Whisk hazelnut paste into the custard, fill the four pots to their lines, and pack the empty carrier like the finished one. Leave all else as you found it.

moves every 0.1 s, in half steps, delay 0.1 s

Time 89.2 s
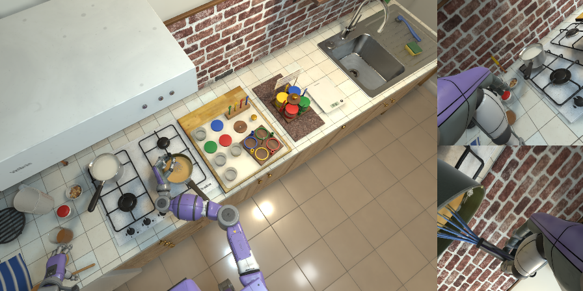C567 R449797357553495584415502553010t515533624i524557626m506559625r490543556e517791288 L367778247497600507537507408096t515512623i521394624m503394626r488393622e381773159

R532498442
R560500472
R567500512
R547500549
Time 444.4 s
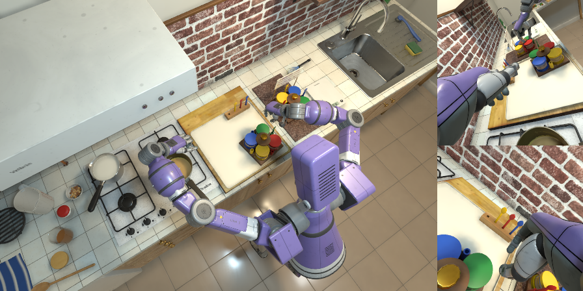C567 R572803418497600502437497578013t515527624i516566626m506544574r490540566e664778396 L467778359508600505435509424000t565405580i523420605m505416611r487421606e490750287

R416510566500500500500e412496513
R419512566
R417512568501502499500
R417514568
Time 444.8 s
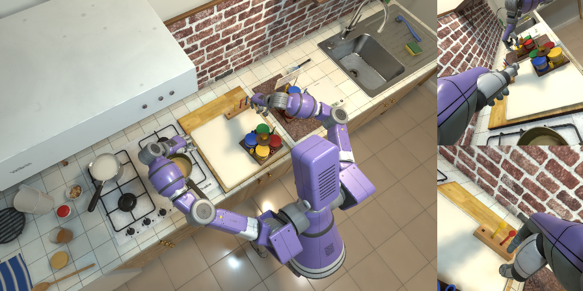C567 R555805432498600501437499578013t515527624i516566626m506544574r490540566e646777399 L467778359508600505435509424000t565405580i523420605m505416611r487421606e490750287

R417514565500500500500
R420514565500500500500
R431520556
R455532537
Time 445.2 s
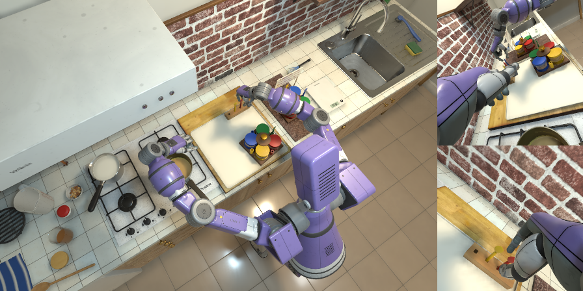C567 R538808445500600499437501578013t515527624i516566626m506544574r490540566e624776397 L467778359508600505435509424000t565405580i523420605m505416611r487421606e490750287

R479536519
R493524510
hold
hold
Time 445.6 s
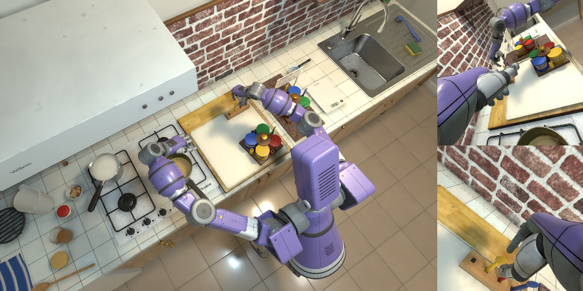C567 R534813449500600500437500578013t515527624i516566626m506544574r490540566e614778394 L467778359508600505435509424000t565405580i523420605m505416611r487421606e490750287

hold
R497512497
R493524496499500499500t500503500i500495500
R493528496t500505500i500493500
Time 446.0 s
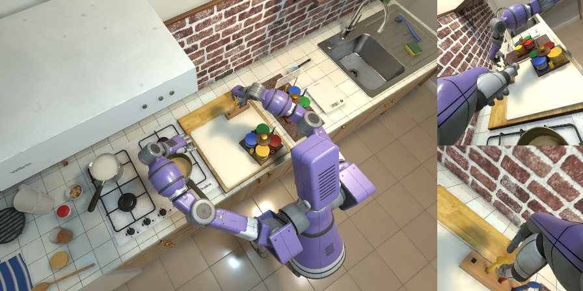C567 R534815448500600500437500578013t515527624i516566626m506544574r490540566e614778394 L467778359508600505435509424000t565405580i523420605m505416611r487421606e490750287

R497524497i500493500
R500516500t500505500i501493500
Rt500505500i501493500
Rt500505500i501493499
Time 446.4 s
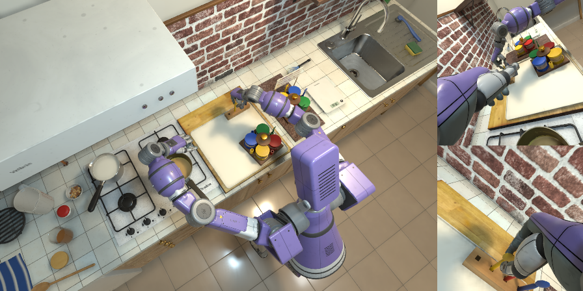C567 R533819448500600500437500578003t515533625i516558626m506544574r490540566e614781393 L467778359508600505435509424000t565405580i523420605m505416611r487421606e490750287

Rt500505500i501494499
Rt499505500
Rt500503499i501496499
Rt500507497i501491497m500500498r500500498
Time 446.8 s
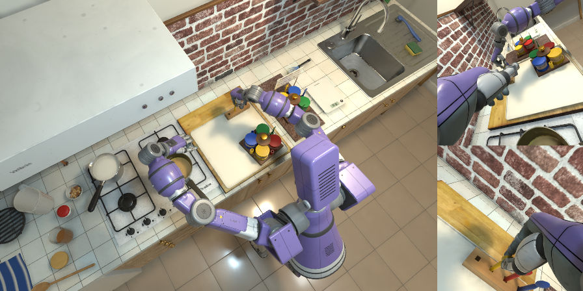C567 R533819448500600500437500578000t515537625i517554626m506544574r490540566e614781393 L467778359508600505435509424000t565405580i523420605m505416611r487421606e490750287

Rt502510496i502487495m500500497r500500497
Rt502511496m500500497
Rt502512496i502488495m500500497r500500497
Rm500500497r500500497
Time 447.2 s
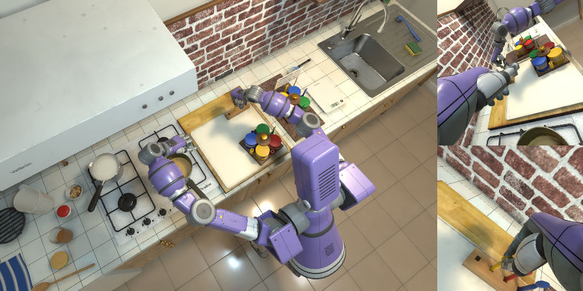C567 R533819448500600500437500578000t515537624i517551625m506544571r490540563e614781393 L467778359508600505435509424000t565405580i523420605m505416611r487421606e490750287

R500498500m500500497
R500482500m500500497r500500497e500484500
R500462500
R501452499m500500497r500501497
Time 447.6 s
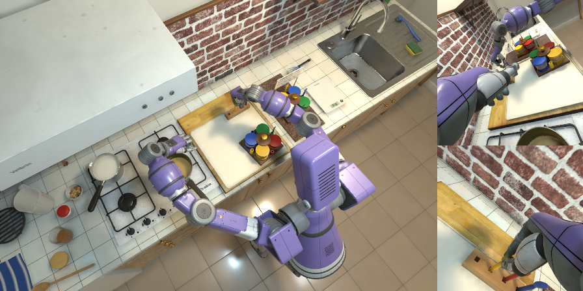C567 R533816448500600500437500578000t515537624i517551625m506544567r490540560e614780393 L467778359508600505435509424000t565405580i523420605m505416611r487421606e490750287

R501452499
R500468500m500500497r500501498
hold
Rm500501498r499501499
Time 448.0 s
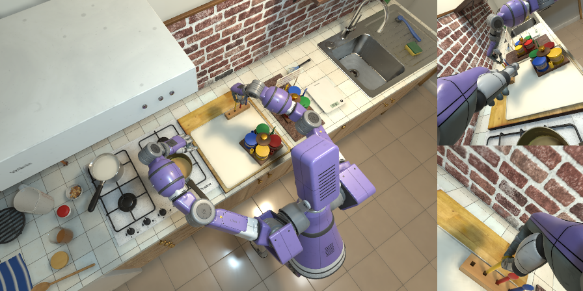C567 R533808448500600500437500578000t515537624i517551625m506544564r490541557e613775393 L467778359508600505435509424000t565405580i523420605m505416611r487421606e490750287

hold
hold
R501484493
R505466483
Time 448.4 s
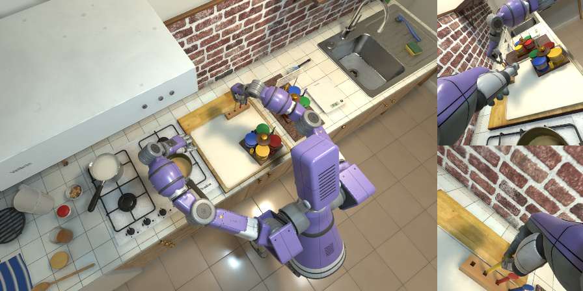C567 R533808448500600500437500578000t515537624i517551625m506545563r489542556e612775393 L467778359508600505435509424000t565405580i523420605m505416611r487421606e490750287

R514462457
R524474429
R530484412499500499500e561496520
R533486403
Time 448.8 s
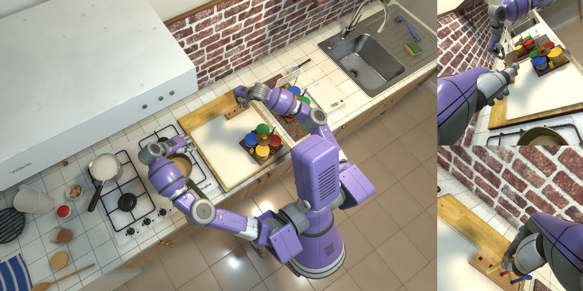C567 R536802437500600500437500578000t515537624i517551625m506545563r489542556e619773395 L467778359508600505435509424000t565405580i523420605m505416611r487421606e490750287

R531486402497500497500
R531486402
R530486403
R530486406497500497500e523488503
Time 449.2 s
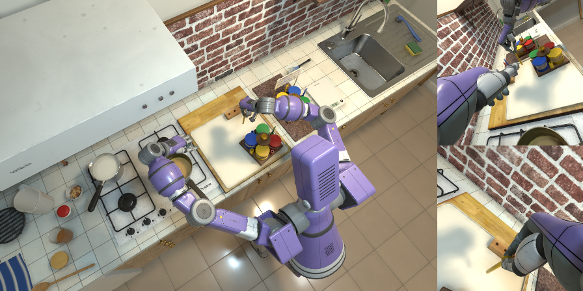C567 R543799417501600500437501578000t515537624i517551625m506545563r489542556e630773398 L467778359508600505435509424000t565405580i523420605m505416611r487421606e490750287

R530486403e518484501
R530486403497500497500
R528486405496500499500
R528490410
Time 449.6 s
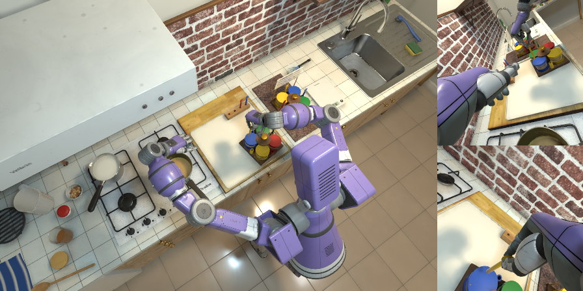C567 R549796397501600499437502578000t515537624i517551625m506545563r489542556e634770398 L467778359508600505435509424000t565405580i523420605m505416611r487421606e490750287

R522506432
R512526459
R504526482497500497500t503512496i501489496r500501499
hold
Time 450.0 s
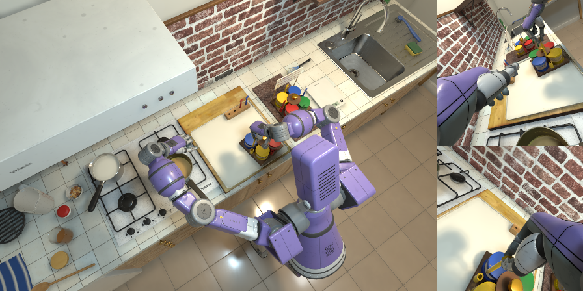C567 R553798385502600498438503578000t515537624i517551625m506545563r489542556e634771398 L467778359508600505435509424000t565405580i523420605m505416611r487421606e490750287

R499502499
hold
R500502500
R500512500500498503500
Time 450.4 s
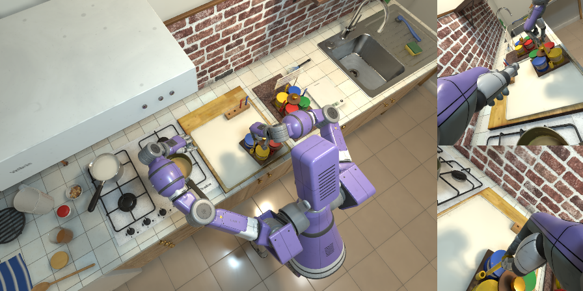C567 R553799384502600497438504578000t516537624i516552626m506545563r489543555e633771398 L467778359508600505435509424000t565405580i523420605m505416611r487421606e490750287

R500526500501498504500
R500536500500500506500
R501536501500500506500e517518503
R501524501501500504500
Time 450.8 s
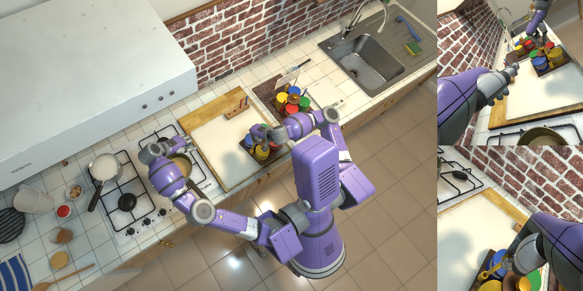C567 R553804384499600497437502578000t516537624i516552626m506545563r489543555e635775399 L467778359508600505435509424000t565405580i523420605m505416611r487421606e490750287

R500510500
hold
hold
hold
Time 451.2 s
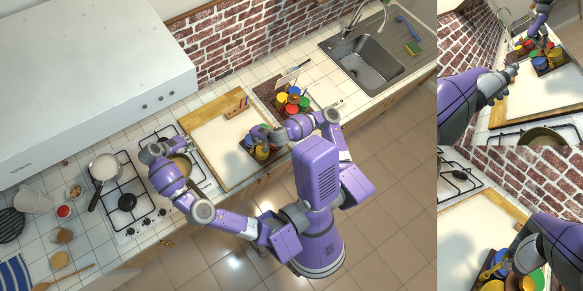C567 R553806384498600498437500578000t516537624i516552626m506545563r489543555e636776399 L467778359508600505435509424000t565405580i523420605m505416611r487421606e490750287

R499502499500500497500
R496504499501500493500
R496508499
R497510500
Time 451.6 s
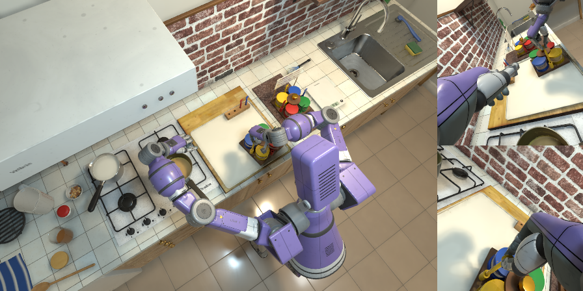C567 R553807384501600499437502578000t516537624i516552626m506545563r489543555e635776399 L467778359508600505435509424000t565405580i523420605m505416611r487421606e490750287

R500512500
R500512500
R500512500
R500512500
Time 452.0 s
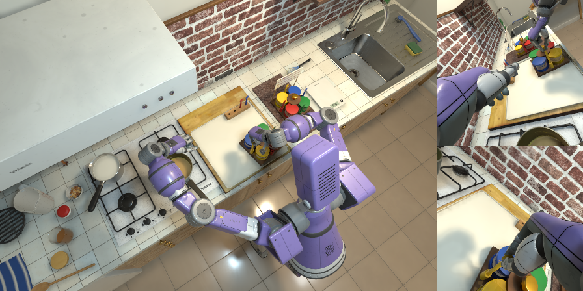C567 R553810384501600499437502578000t516537624i516552626m506545563r489543555e634777399 L467778359508600505435509424000t565405580i523420605m505416611r487421606e490750287

R500510500
R500510500
R500512500
R500512500
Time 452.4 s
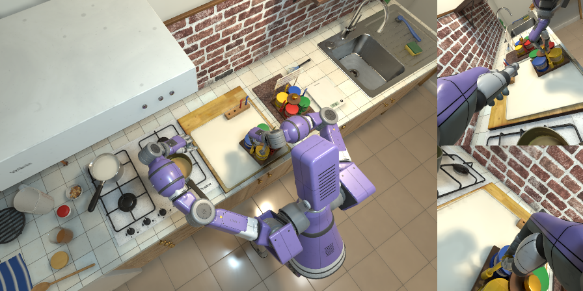C567 R553812384501600499437502578000t516537624i516552626m506545563r489543555e634778399 L467778359508600505435509424000t565405580i523420605m505416611r487421606e490750287

R500510500
R500510500
R500512500
R500512500
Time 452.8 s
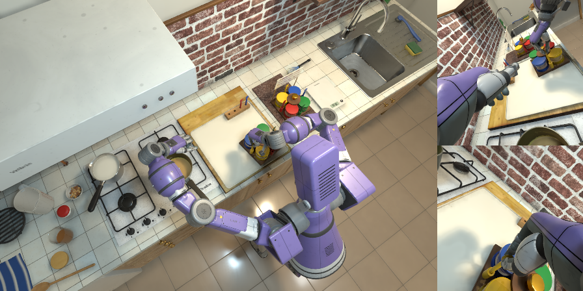C567 R553814384501600499437502578000t516537624i516552626m506545563r489543555e635780399 L467778359508600505435509424000t565405580i523420605m505416611r487421606e490750287

R500512500
R500510500
R500510500
R500510500
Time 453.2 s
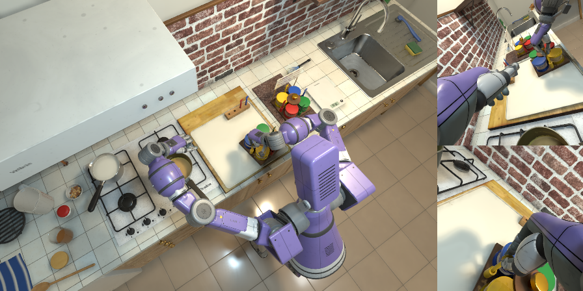C567 R553816384501600499437502578000t516537624i516552626m506545563r489543555e635781399 L467778359508600505435509424000t565405580i523420605m505416611r487421606e490750287

R500508500
R500500500
hold
hold
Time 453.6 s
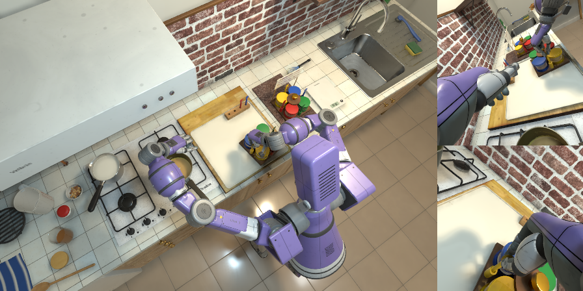C567 R553817384501600499437502578000t516537624i516552626m506545563r489543555e635781399 L467778359508600505435509424000t565405580i523420605m505416611r487421606e490750287

R500500500
hold
hold
Rt501507498i501492497
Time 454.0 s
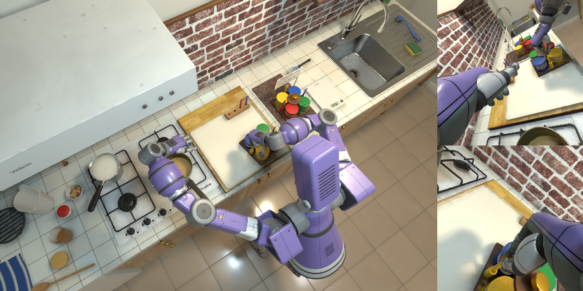C567 R553817384501600499437502578000t516537624i516552626m506545563r489543555e635781399 L467778359508600505435509424000t565405580i523420605m505416611r487421606e490750287

Rt500501500i500499500
Rt500499500i500501500
Rt500499500i500501500
Rt500498500i500502500
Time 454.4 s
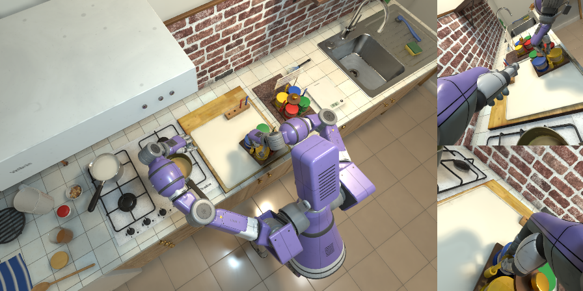C567 R553817384501600499437502578000t515536624i516553626m506545563r489543555e635781399 L467778359508600505435509424000t565405580i523420605m505416611r487421606e490750287

Rt500498500i499504500
Rt500493499i498514499m500499503r500499503
Rt500489499i497523499m500499507r501497506
Rt500491500i498516499m500498508r501498507
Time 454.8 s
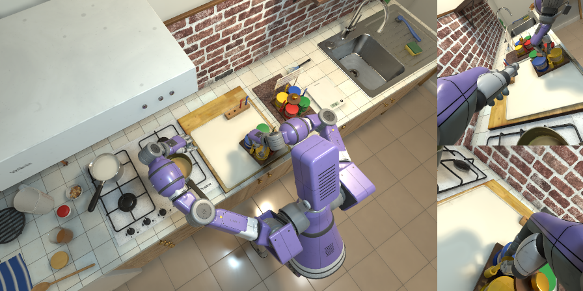C567 R553817384501600499437502578005t515531624i516557626m506544564r489543557e635781399 L467778359508600505435509424000t565405580i523420605m505416611r487421606e490750287

Rt500497500i500506499m500500504r501498506
Rt500502500i501497500m500500502r500500505
Rt500503500m500500502
Rm500500502r500500502
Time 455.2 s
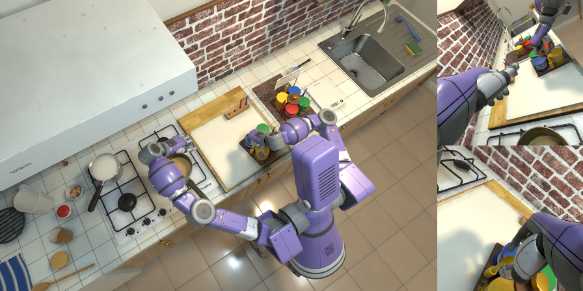C567 R553817384501600499437502578015t515526624i515568625m506543570r490540564e635781399 L467778359508600505435509424000t565405580i523420605m505416611r487421606e490750287

Rm500500502
Rm500500502
hold
Rm500501502
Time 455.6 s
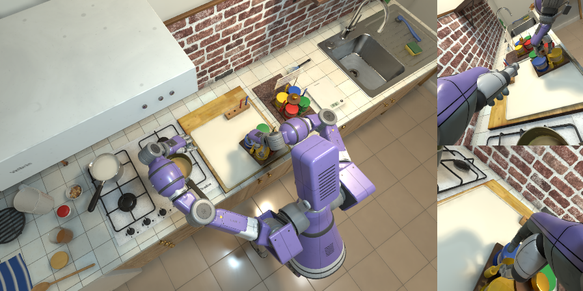C567 R553817384501600499437502578013t515527624i516567625m506543573r490540566e635781399 L467778359508600505435509424000t565405580i523420605m505416611r487421606e490750287

Rm500501501
hold
hold
hold
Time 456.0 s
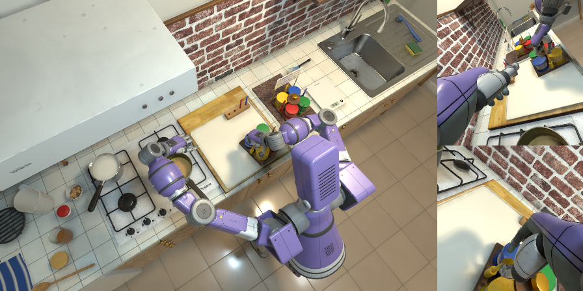C567 R553817384501600499437502578013t515527624i516567625m506544574r490540566e635781399 L467778359508600505435509424000t565405580i523420605m505416611r487421606e490750287

hold
hold
hold
hold
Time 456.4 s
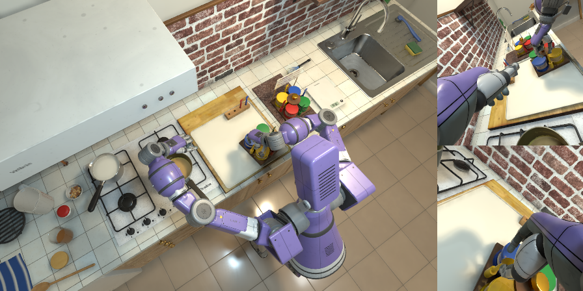C567 R553817384501600499437502578013t515527624i516567625m506544574r490540566e635781399 L467778359508600505435509424000t565405580i523420605m505416611r487421606e490750287

R500476500
R500450503
R499426516
R496420533
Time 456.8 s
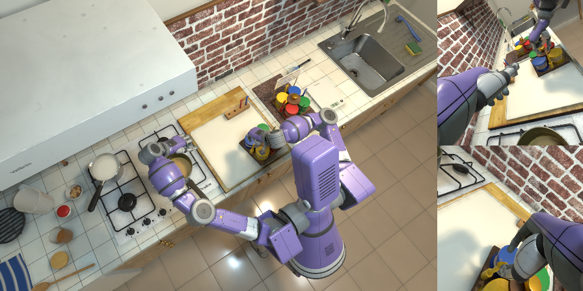C567 R553810385501600499437502578013t515527624i516567625m506544574r490540566e635779399 L467778359508600505435509424000t565405580i523420605m505416611r487421606e490750287

R491438561
R486468586
R486496601e513498501
R486510603501500501500e510504501
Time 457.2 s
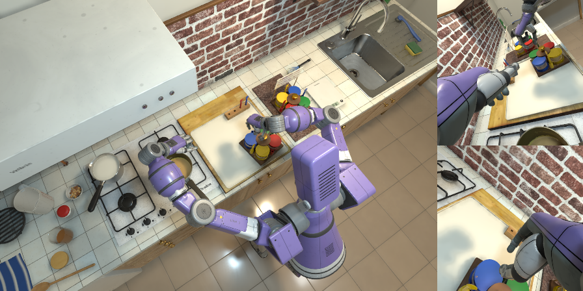C567 R550800399502600498437502578013t515527624i516567625m506544574r490540566e635774399 L467778359508600505435509424000t565405580i523420605m505416611r487421606e490750287

R484516602e503508500
R486520603
R484518602
R484522602
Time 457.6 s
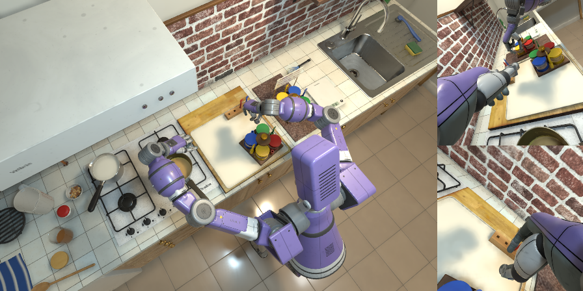C567 R547802420501600498437502578013t515527624i516567625m506544574r490540566e635775399 L467778359508600505435509424000t565405580i523420605m505416611r487421606e490749287

R483520603503500503500
R484518602
R484520599
R486524592
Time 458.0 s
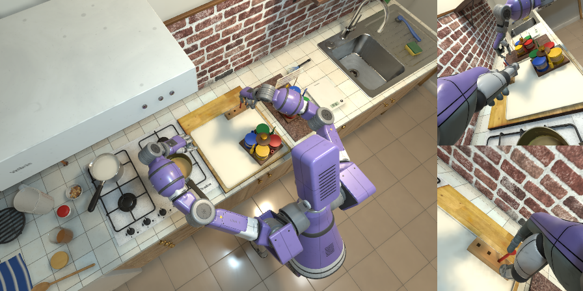C567 R544806442500600499437501578013t515527624i516567625m506544574r490540566e629776398 L467778359508600505435509424000t565405580i523420605m505416611r487421606e490750287

R488534564
R493538533
R497528511
R499512504
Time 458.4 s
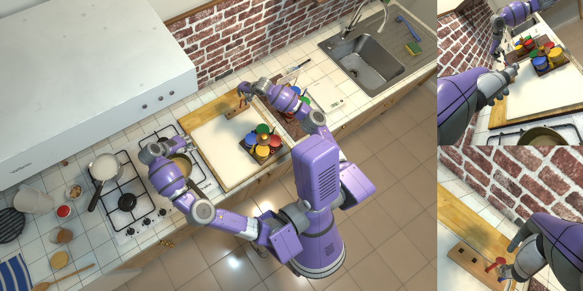C567 R542813454500600499437501578013t515527624i516567625m506544574r490540566e620778396 L467779359508600505435509424000t565405580i523420605m505416611r487421606e490750287

R499502501
hold
R500502500
R497512497503500500500
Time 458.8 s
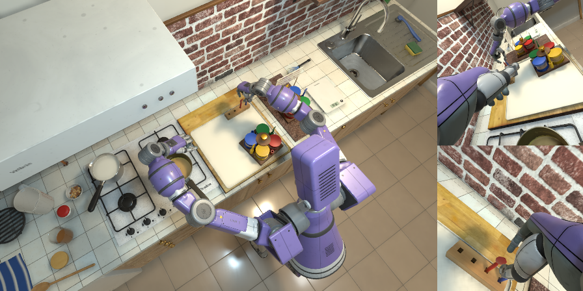C567 R542813454500600500437500578013t515527624i516567625m506544574r490540566e620778395 L467778359508600505435509424000t565405580i523420605m505416611r487421606e490750287

R496522496t500502500i500499500
R497526497t500504500i500497500
R497522500500502500500e501504501
R499514501t500504500i500496500
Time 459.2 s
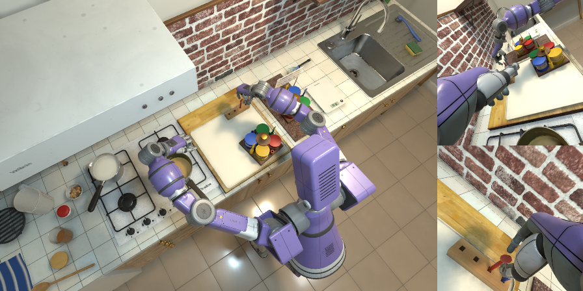C567 R542818454500600501437500578010t515529624i516565625m506544574r490540566e620781396 L467778359508600505435509424000t565405580i523420605m505416611r487421606e490750287

Rt500503500i500496500
Rt500503500
Rt500503500i500496500
Rt500504500i500496500
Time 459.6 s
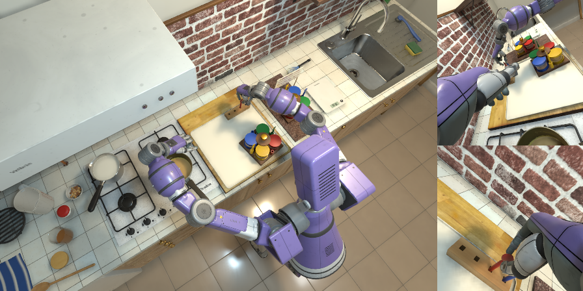C567 R542819454500600501438500578004t515533624i516561625m506544574r490540566e620781396 L467778359508600505435509424000t565405580i523420605m505416611r487421606e490750287

Ri500496500
Rt499504500i500496500
Rt500504500i501496500
Rt500504500i501496500
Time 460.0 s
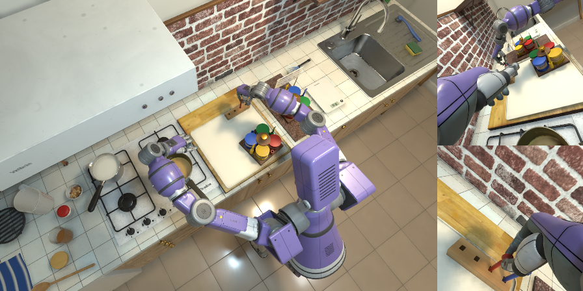C567 R541819454500600501438500578000t515537624i516557625m506544574r490540566e620781396 L467778359508600505435509424000t565405580i523420605m505416611r487421606e490750287

Rt500504500i501495500
Rt500503499i500496499
Rt501507497i501492497m500500498r500500498
R500488500t501511495i502489495m500500497r500500497
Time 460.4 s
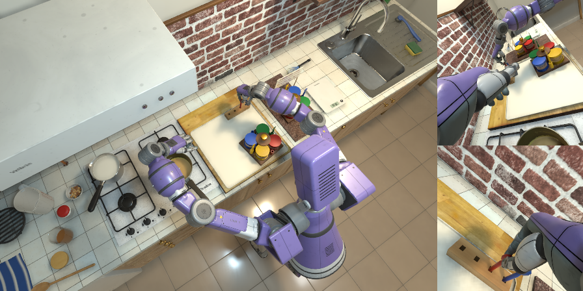C567 R541819454500600501438500578000t515538625i516555626m506544574r490540566e620781396 L467778359508600505435509424000t565405580i523420605m505416611r487421606e490750287

R500468500i502490496m500500497
R500452500t501512496i501490496m500500497r500500497
R499450499i501490496m500500497r500500497
R499462499m500500497
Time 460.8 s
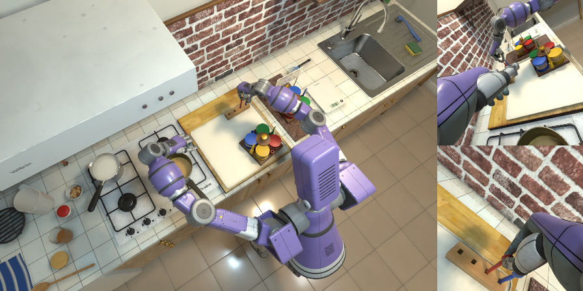C567 R541812454500600501438499578000t514539624i516554625m506544570r490540562e620778396 L467778359508600505435509424000t565405580i523420605m505416611r487421606e490750287

R500482500m500500497r500500497
hold
Rt503511497i502489496m500500497r500501497
hold
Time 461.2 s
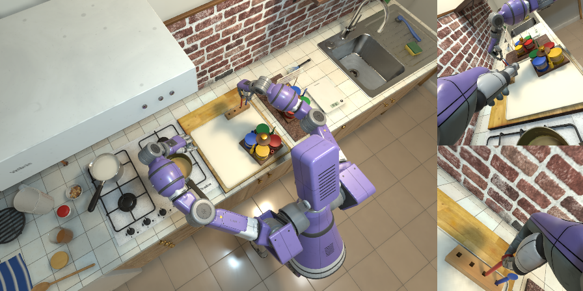C567 R541808454500600501438500578000t514540624i516554625m506544567r490540559e619775395 L467778359508600505435509424000t565405580i523420605m505416611r487421606e490750287

hold
Rt502511496m500500497r499501499
hold
hold
